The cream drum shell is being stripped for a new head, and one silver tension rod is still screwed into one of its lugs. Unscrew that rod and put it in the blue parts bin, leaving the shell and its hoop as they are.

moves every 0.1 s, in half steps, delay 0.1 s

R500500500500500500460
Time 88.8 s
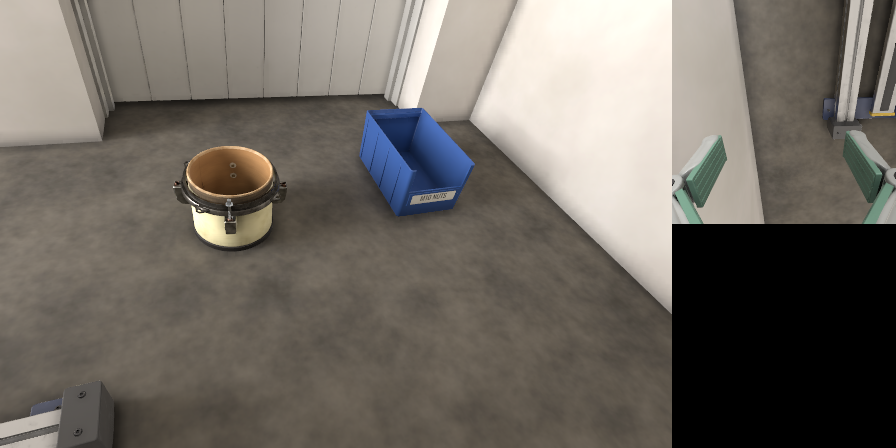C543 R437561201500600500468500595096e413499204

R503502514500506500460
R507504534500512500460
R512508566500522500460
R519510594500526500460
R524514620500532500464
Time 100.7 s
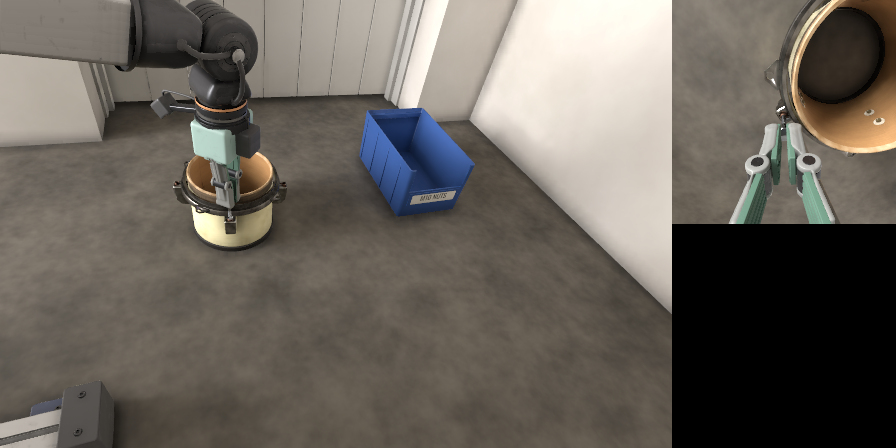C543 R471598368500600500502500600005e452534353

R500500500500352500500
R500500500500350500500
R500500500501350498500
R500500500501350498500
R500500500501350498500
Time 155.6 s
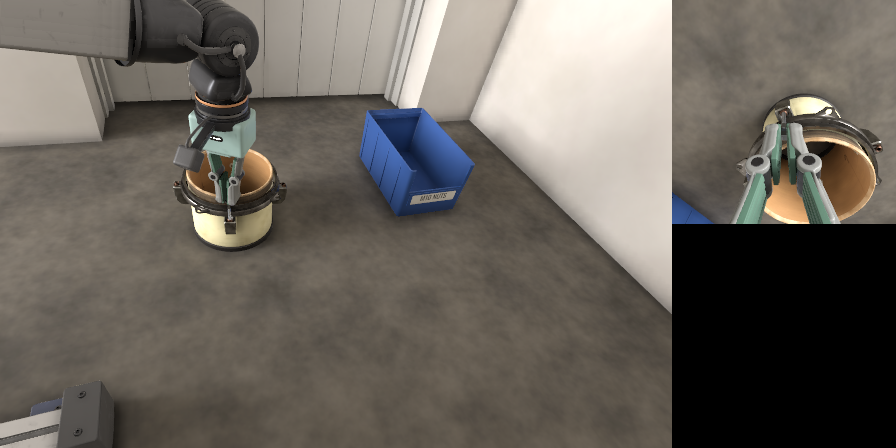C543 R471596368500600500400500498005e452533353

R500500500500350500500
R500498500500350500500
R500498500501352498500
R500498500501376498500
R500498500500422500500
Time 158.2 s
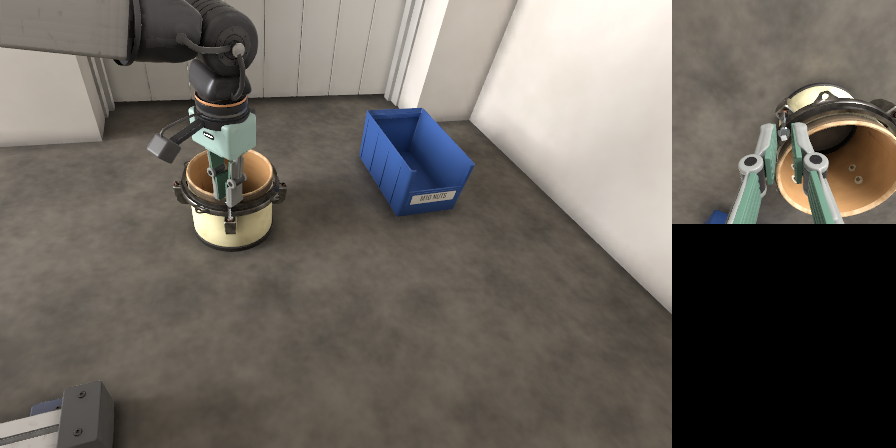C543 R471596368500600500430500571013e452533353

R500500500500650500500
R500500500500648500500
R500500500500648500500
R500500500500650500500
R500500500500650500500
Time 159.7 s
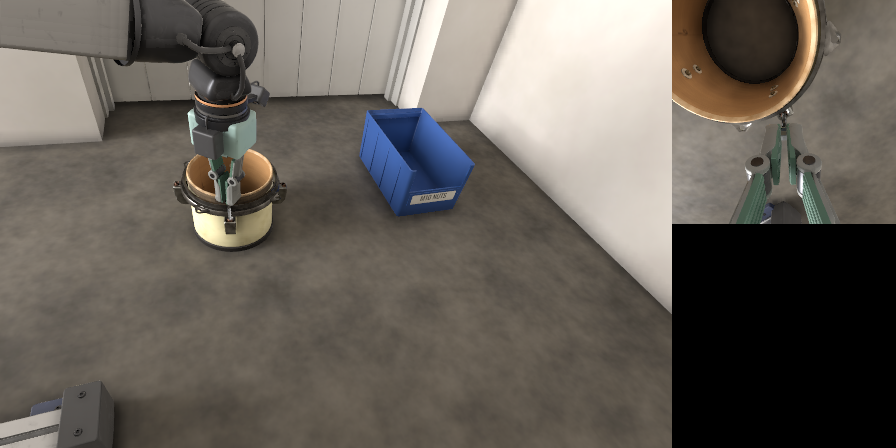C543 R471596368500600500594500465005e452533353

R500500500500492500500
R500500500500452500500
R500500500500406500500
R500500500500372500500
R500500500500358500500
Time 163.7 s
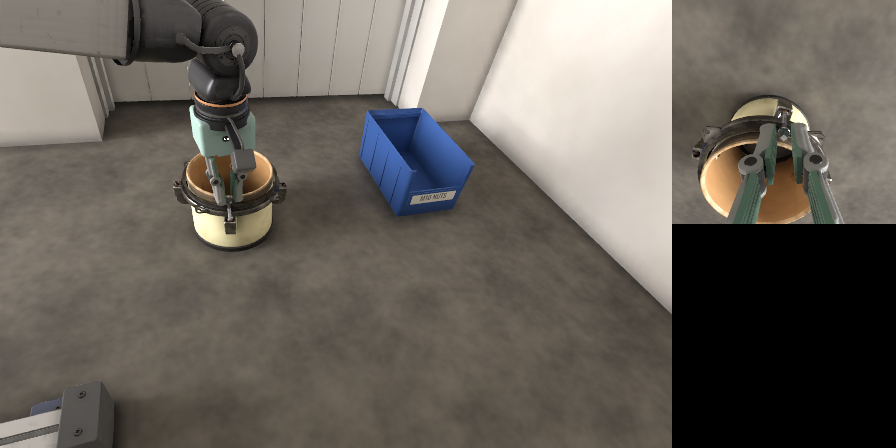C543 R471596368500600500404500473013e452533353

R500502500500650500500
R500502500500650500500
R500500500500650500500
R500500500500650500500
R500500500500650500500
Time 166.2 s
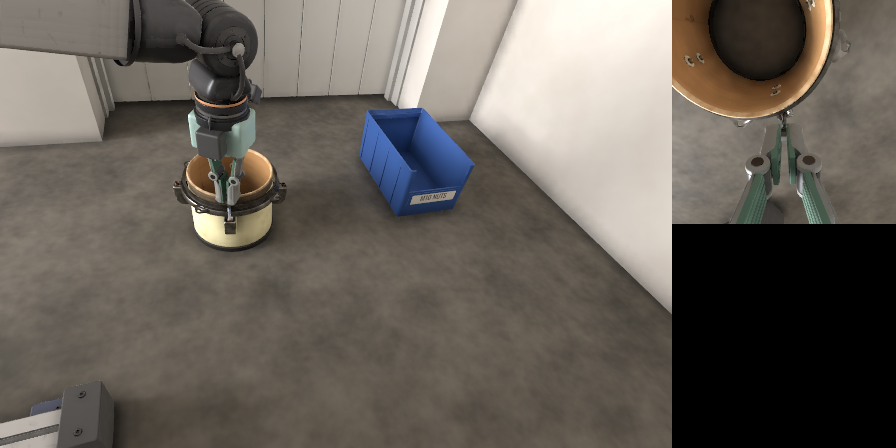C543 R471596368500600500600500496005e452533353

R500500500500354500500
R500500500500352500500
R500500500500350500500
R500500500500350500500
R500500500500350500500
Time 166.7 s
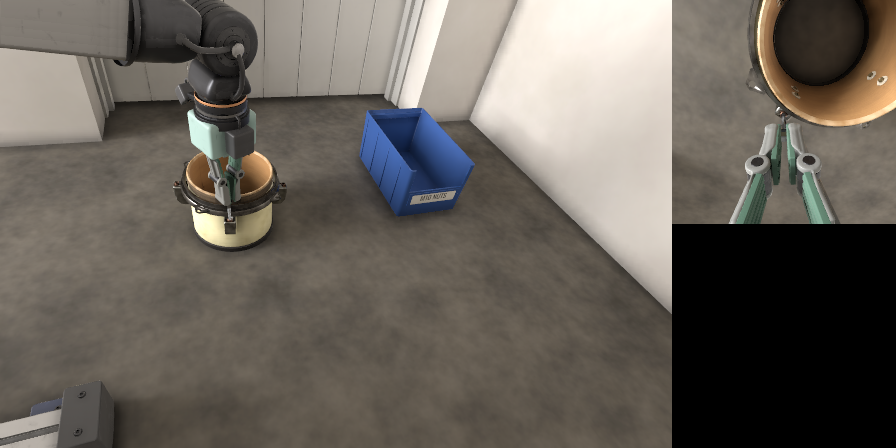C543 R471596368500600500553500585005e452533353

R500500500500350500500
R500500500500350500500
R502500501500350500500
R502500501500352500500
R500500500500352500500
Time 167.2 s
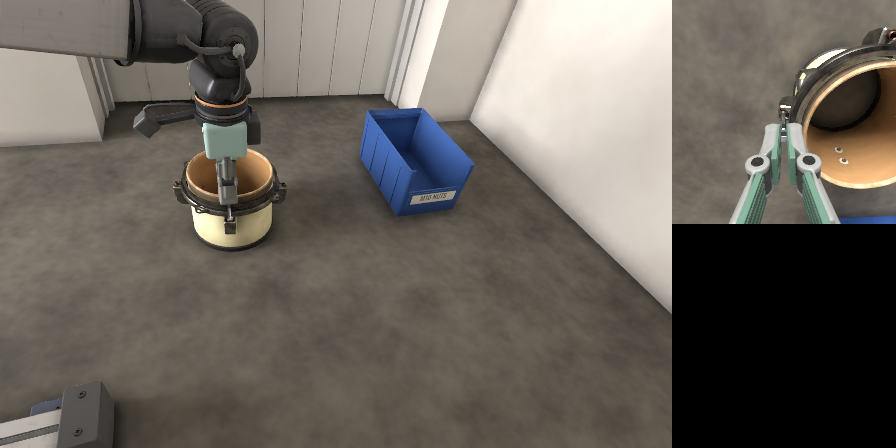C543 R471596368500600500451500587005e453533353

R500500500501350498500
R500500500501350498500
R500500500501350498500
R499500502500350500500
R499498502500350500500
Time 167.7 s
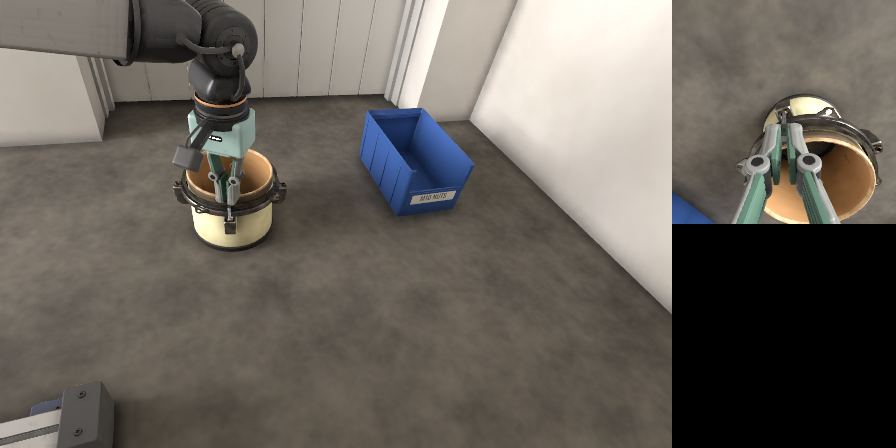C543 R471596368500600500400500498005e452533353

R500498500500350500500
R500498500500350500500
R500498500500350500500
R500496500500376500500
R500496500500422500500
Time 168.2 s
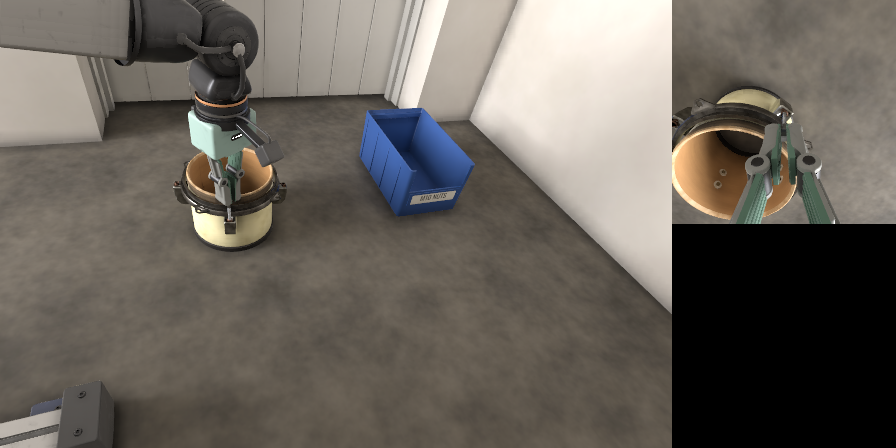C543 R471596368500600500451500413005e452533353

hold
R500498500
hold
hold
R500498500500500500510
R500498500500500500507
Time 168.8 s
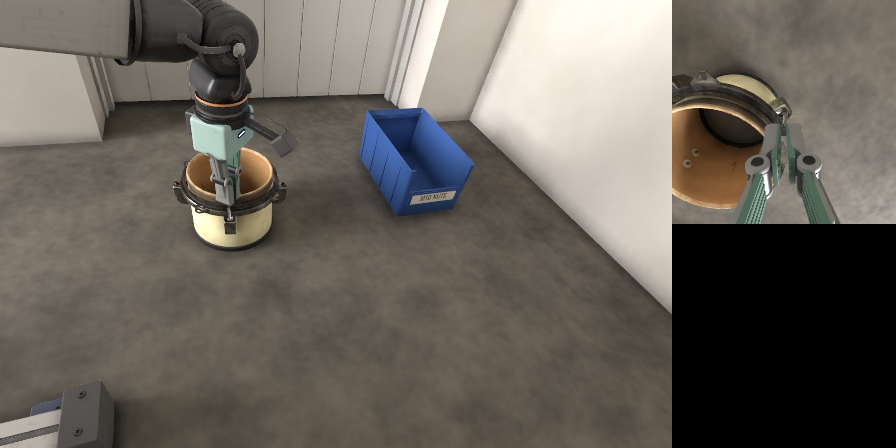C543 R471596368500600500465500406005e452533353

hold
hold
R500500500500508500500
R500500500501548498500
R500500500500594500500
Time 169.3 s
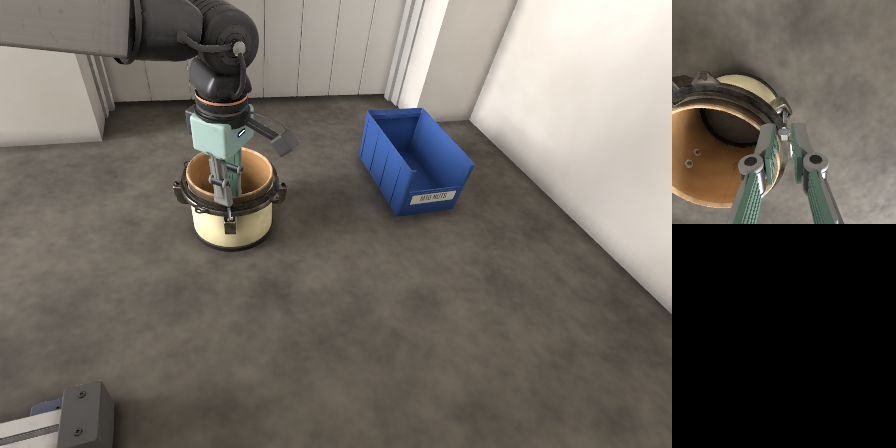C543 R471596368500600500459500409013e452532353

R500502500500628500500
R500502500500642500500
R500502500500646500500
R500500500500648500500
R500500500500650500500
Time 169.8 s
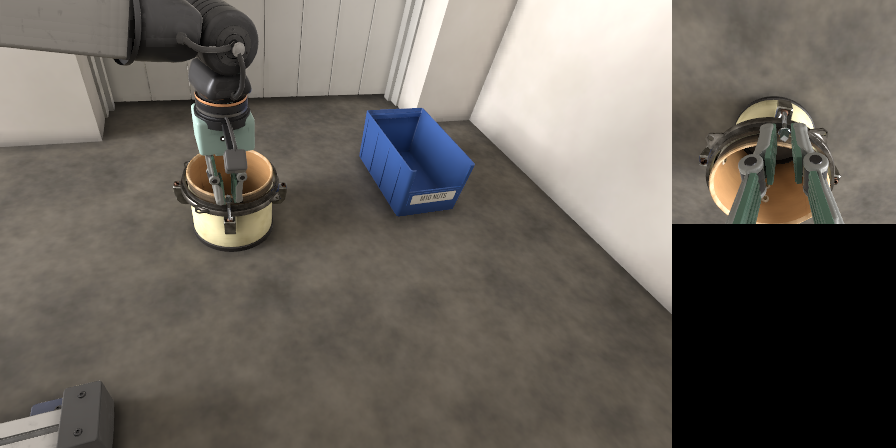C543 R471596368500600500401500483013e452533353

R500500500500650500500
R500500500500650500500
R500500500500650500500
R500500500500650500500
R500500500500650500500
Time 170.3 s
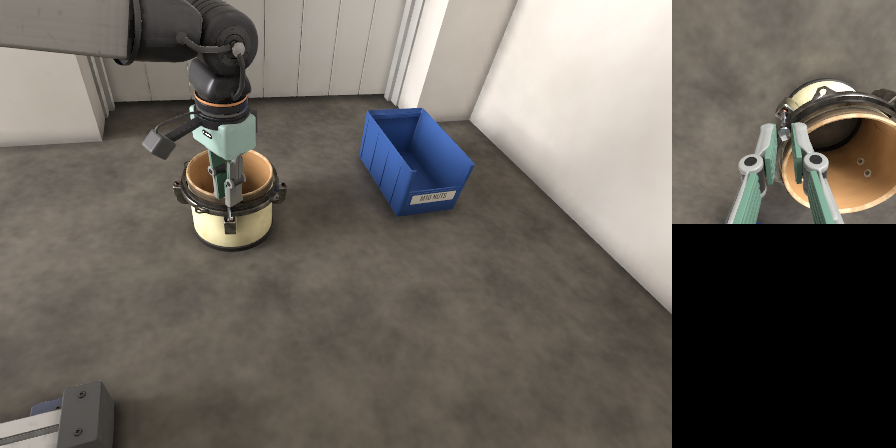C543 R471596368500600500447500585013e452533353

R500500500500650500500
R500500500500650500500
R500500500500650500500
R500500500500648500500
R500500500500648500500
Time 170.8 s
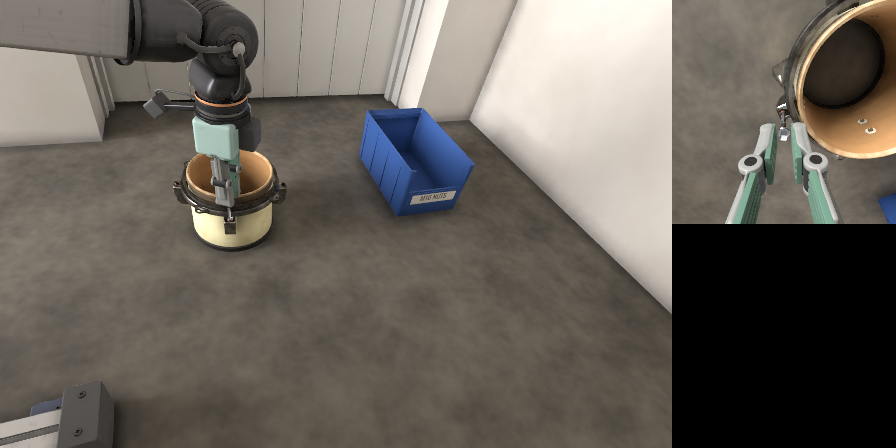C543 R471596368500600500539500592013e452533353

R500500500500650500500
R500500500500650500500
R500500500500650500500
R500500500500650500500
R500500500500642500487
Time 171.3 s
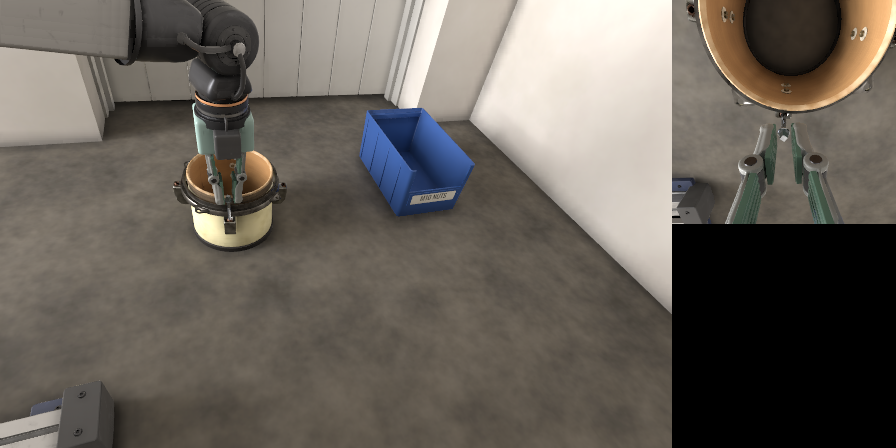C543 R471596368500600500600500510013e453533353

R500500500501602498500
R500500500501556498500
hold
R500500500500506500500
hold
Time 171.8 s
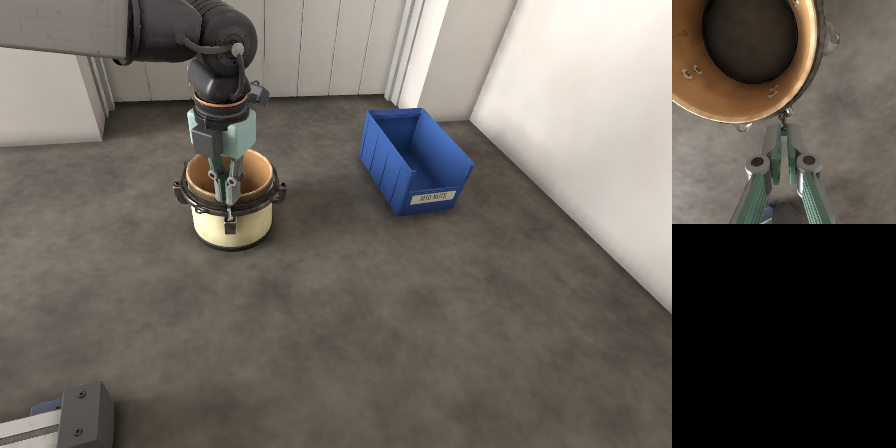C543 R471596368500600500594500465005e452533353

R500500500500492500500
R500500500500452500500
R500500500500406500500
R500500500500372500500
R500500500500358500500
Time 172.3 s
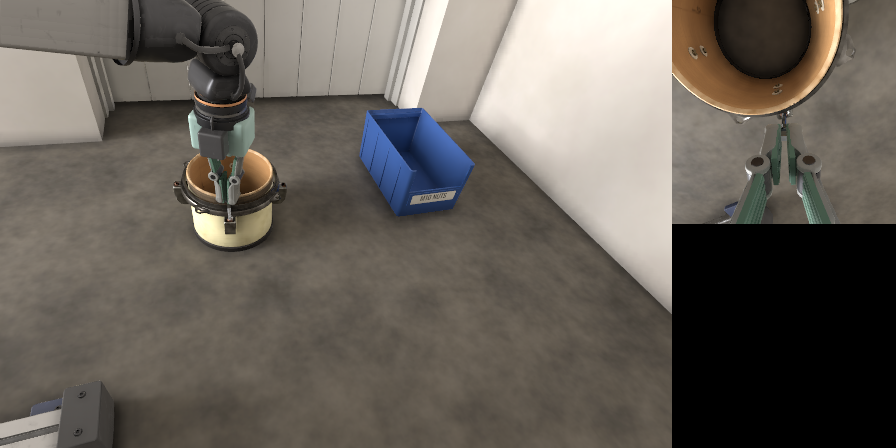C543 R471596368500600500599500516005e452533353

R500500500500352500500
R500500500500350500500
R500500500500350500500
R500500500500352500500
R500500500500352500500
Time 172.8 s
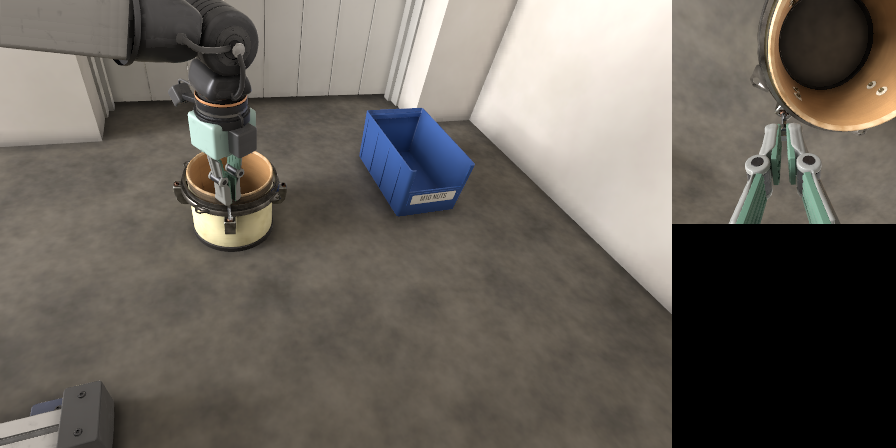C543 R471596368500600500543500590005e452533353

R500500500500350500500
R500500500501350498500
R500500500501350498500
R500500500501350498500
R500500500500350500500
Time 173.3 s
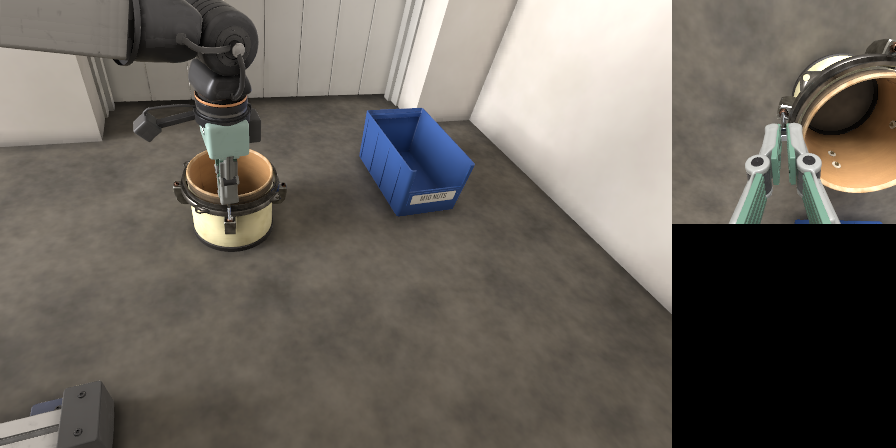C543 R471596368500600500442500581005e452533353

R500500500500350500500
R500500500500350500500
R500500500501350498500
R500500500501350498500
R500500500501352498500
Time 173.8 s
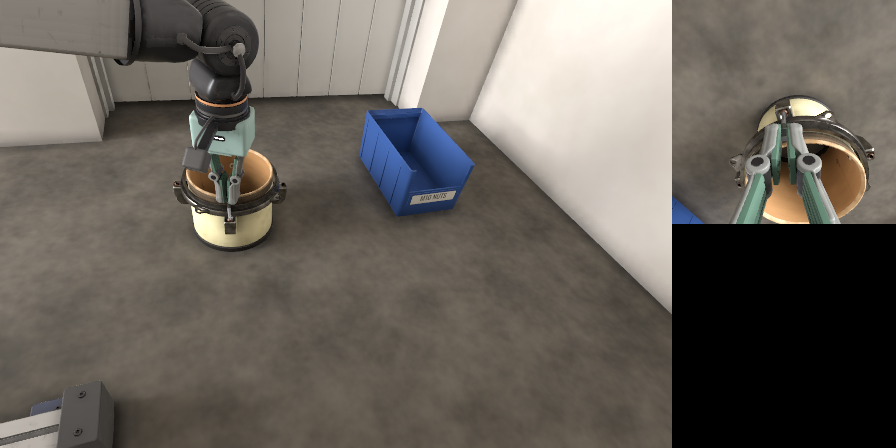C543 R471596368500600500401500488005e452533353

R500498500500352500500
R500498500500350500500
R500498500500358500500
R500498500500398500500
R500498500501444498500
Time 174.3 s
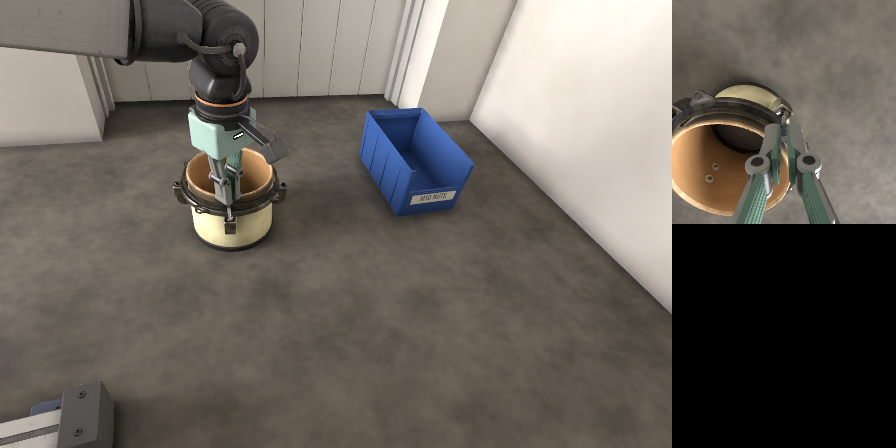C543 R471596368499600500457500410005e453532353

hold
hold
hold
hold
R500498500500500500510
R500498500500500500507
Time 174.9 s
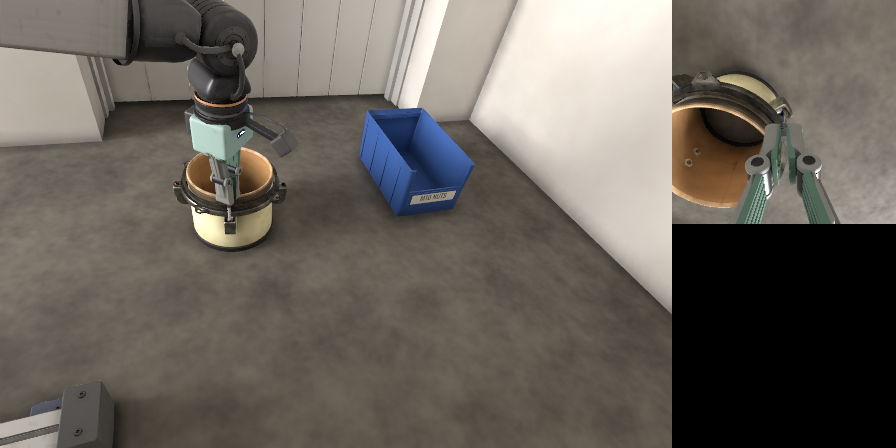C543 R471596368500600500465500406005e452532353

hold
hold
R500500500500526500500
R500500500500572500500
R500502500500612500500
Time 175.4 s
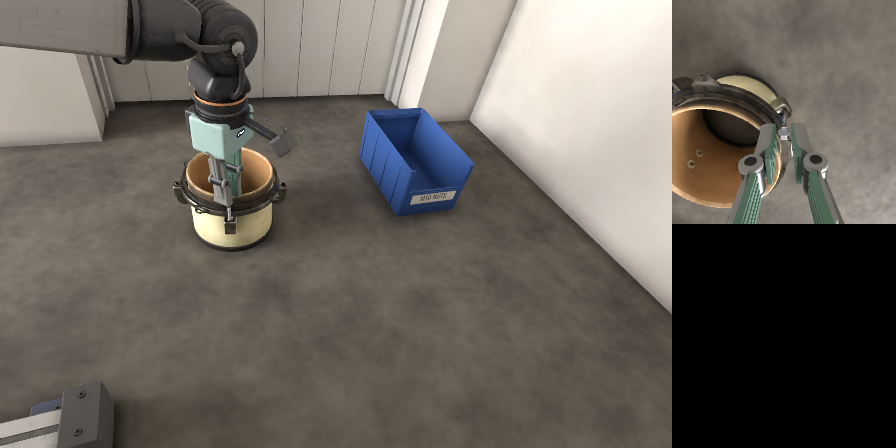C543 R471596368500600500453500412013e452532353

R500502500500636500500
R499502502500646500500
R499500502500648500500
R500500500499650502500
R500500500499650502500
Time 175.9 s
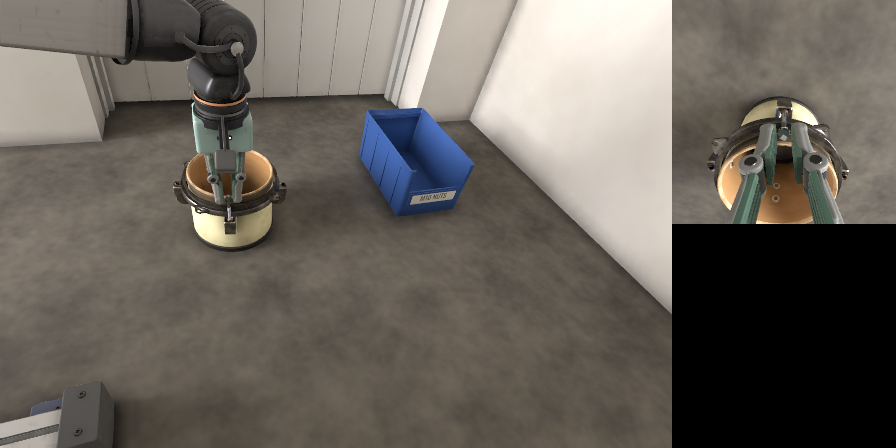C543 R471596368500600500400500504013e452532353

R500500500500650500500
R500500500500650500500
R500500500500650500500
R500500500500650500500
R500500500500650500500
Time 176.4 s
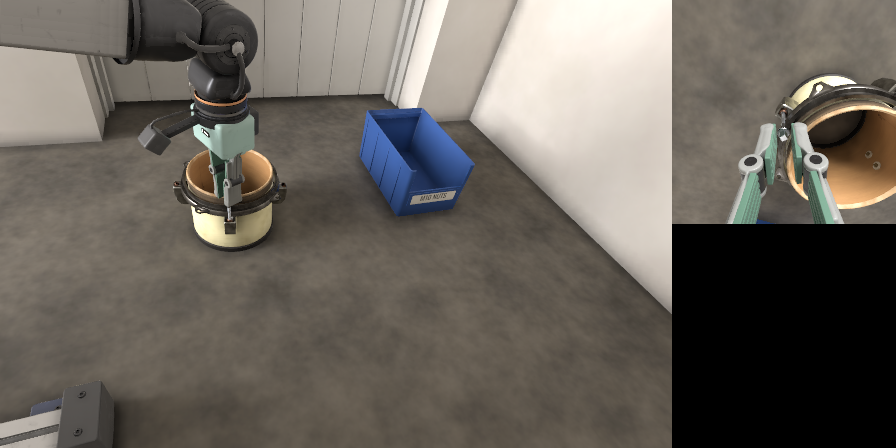C543 R471596368500600500447500585013e452532353

R500500500500648500500
R500500500500648500500
R500500500500650500500
R500500500500650500500
R500500500500650500500
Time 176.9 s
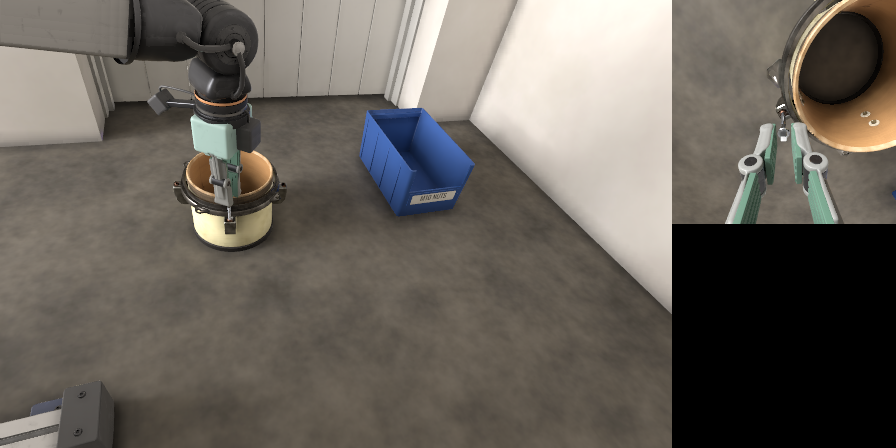C543 R471596368500600500549500587013e452532353

R500500500500650500500
R500500500500650500500
R500500500500650500500
R500500500500650500500
R500500500501624498487
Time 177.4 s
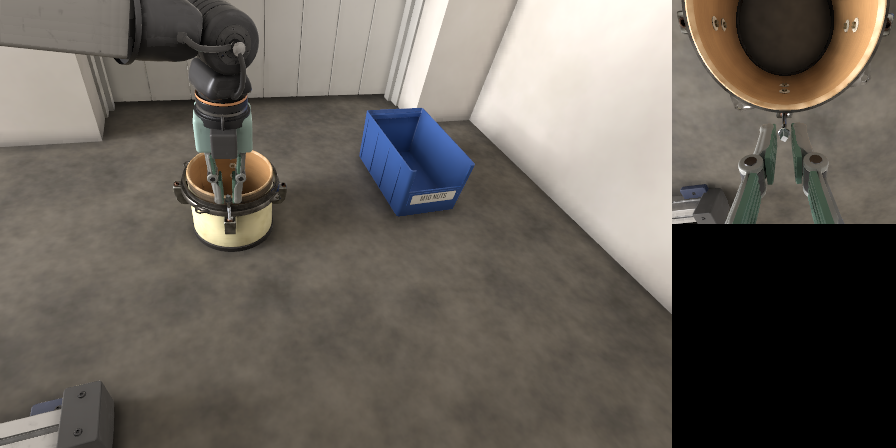C543 R471596368500600500600500499013e452532353

R500500500501578498500
hold
hold
hold
hold
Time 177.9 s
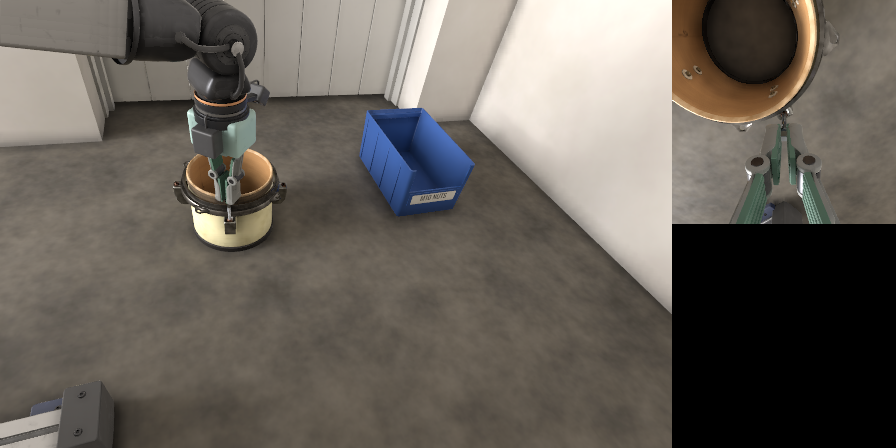C543 R471596368500600500594500465005e452532353

R500500500500474500500
R500500500500428500500
R500500500500388500500
R500500500500364500500
R500500500500354500500
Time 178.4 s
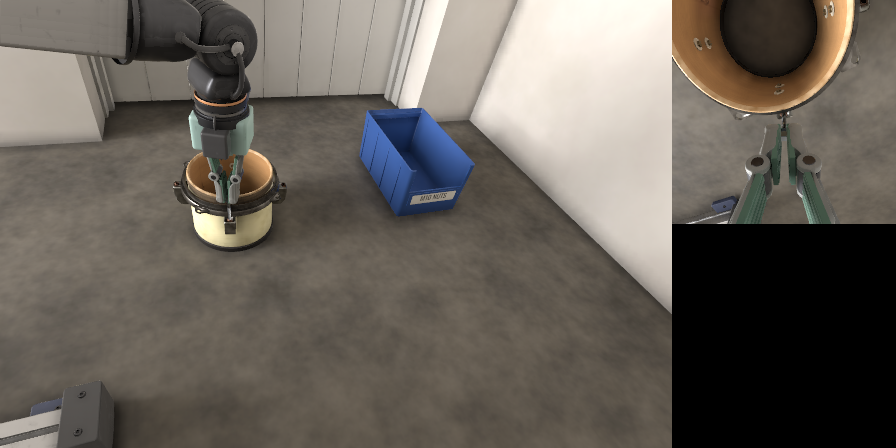C543 R471596368500600500599500516005e452532353

R500500500500352500500
R500500500500350500500
R500500500500350500500
R500500500500350500500
R500500500500350500500
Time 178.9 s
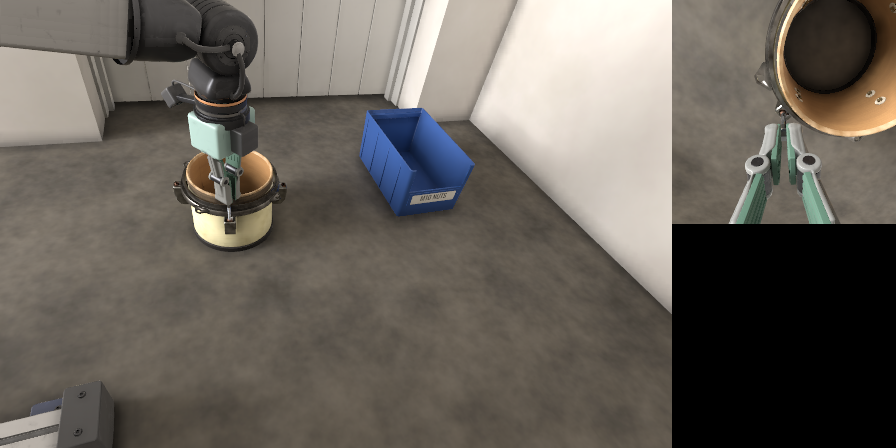C543 R471596368500600500523500597005e452532353

R502500501500350500500
R502500501501350498500
R502500501501352498500
R500500500501352498500
R500500500501350498500
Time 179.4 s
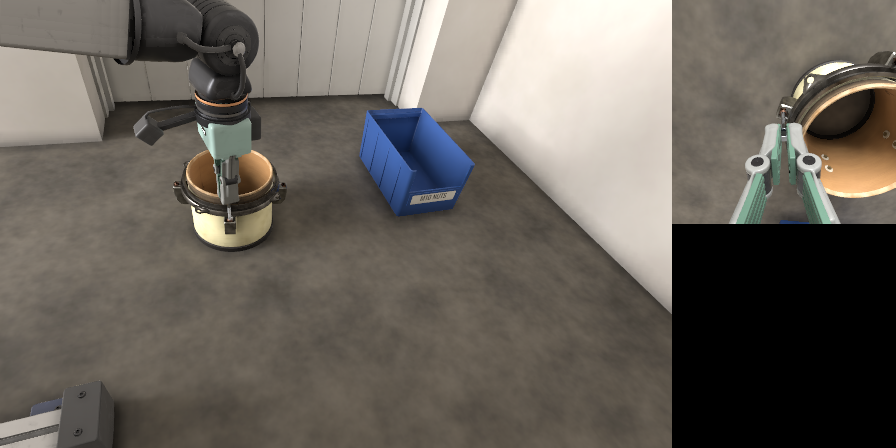C543 R471596368500600500434500575005e452532353

R500500500501350498500
R500500500500350500500
R500500500500350500500
R499500502500350500500
R500500500501350498500
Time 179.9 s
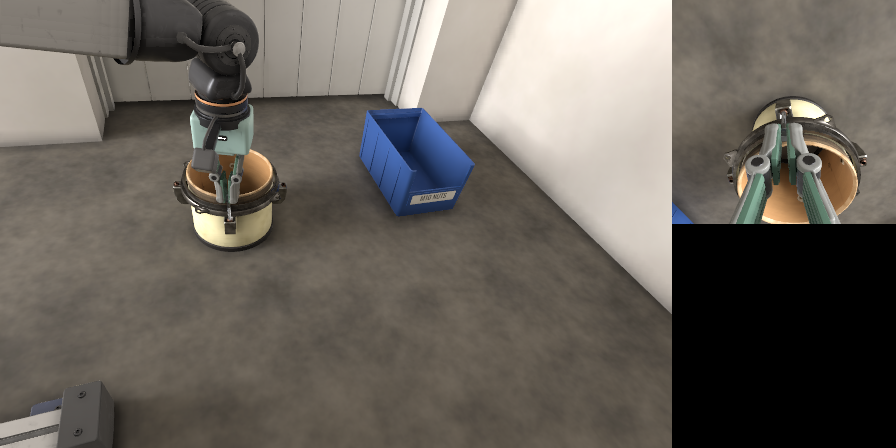C543 R471596368500600500406500467005e453532353

R500498500501350498500
R500498500501350498500
R500498500500376500500
R500498500500422500500
hold
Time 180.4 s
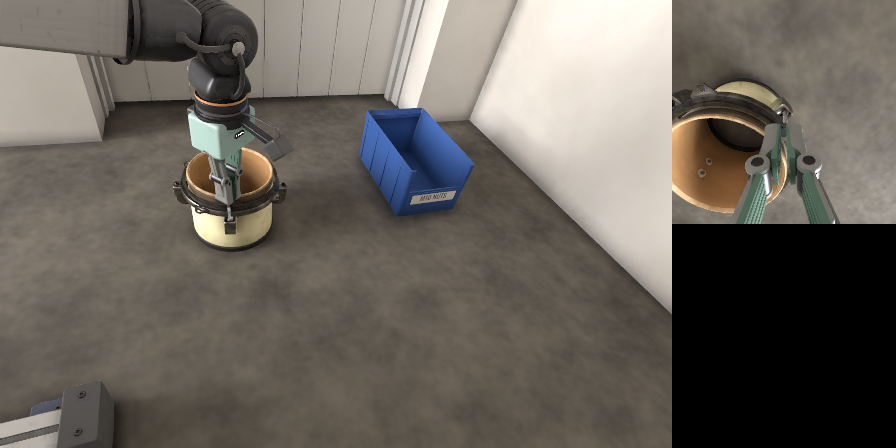C543 R471596368500600500461500408005e452532353

hold
hold
hold
R500498500500500500510
R500498500500500500507
hold
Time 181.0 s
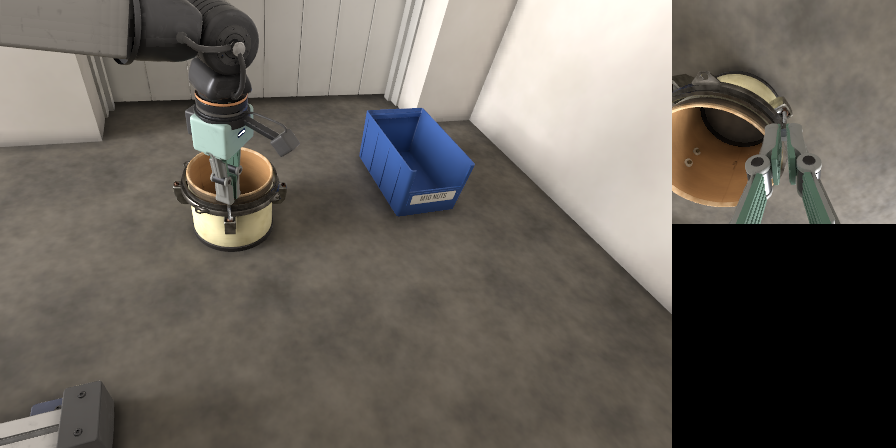C543 R471596368500600500465500406008e453532353

hold
R500500500500508500500
R500500500500548500500
R500502500500594500500
R500502500500628500500
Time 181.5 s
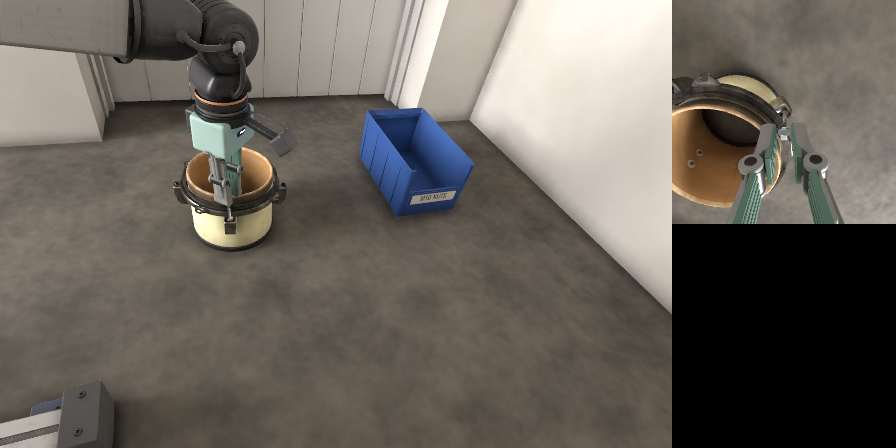C543 R471595368500600500453500412013e452532353

R500502500500642500500
R500500500500646500500
R500500500500648500500
R500500500500650500500
R499502502500650500500
